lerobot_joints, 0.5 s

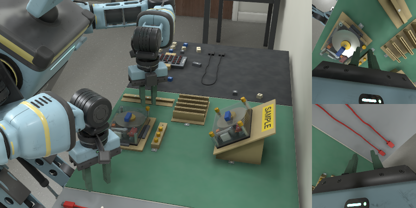R joints 147 72 -111 131 -84 87 98, 390 -317 73, 0 0 -100, -65 -76 0, 39. L joints 126 25 -87 116 -85 93 -150, 418 61 84, 0 0 -100, 87 50 0, 23. Torso joints 320. Base. Camera 715 -1060 765, -20 83 -51, 97 23 0
{"right_j1.pos": 146.7, "right_j2.pos": 72.3, "right_j3.pos": -111.2, "right_j4.pos": 131.5, "right_j5.pos": -83.8, "right_j6.pos": 86.5, "right_j7.pos": 98.1, "right_grip.pos": 35, "left_j1.pos": 126.1, "left_j2.pos": 25.5, "left_j3.pos": -86.7, "left_j4.pos": 115.8, "left_j5.pos": -85.3, "left_j6.pos": 92.8, "left_j7.pos": -149.5, "left_grip.pos": 20, "t1.pos": 320.5, "forward.pos": 0.0, "left.pos": 0.0, "turn_left.pos": 0.0}

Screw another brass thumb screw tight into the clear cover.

{"right_j1.pos": 146.7, "right_j2.pos": 72.3, "right_j3.pos": -111.2, "right_j4.pos": 131.5, "right_j5.pos": -83.8, "right_j6.pos": 86.5, "right_j7.pos": 98.1, "right_grip.pos": 35, "left_j1.pos": 127.5, "left_j2.pos": 21.6, "left_j3.pos": -88.0, "left_j4.pos": 109.5, "left_j5.pos": -84.7, "left_j6.pos": 92.1, "left_j7.pos": -99.6, "left_grip.pos": 20, "t1.pos": 320.8, "forward.pos": 0.0, "left.pos": 0.0, "turn_left.pos": 0.0}
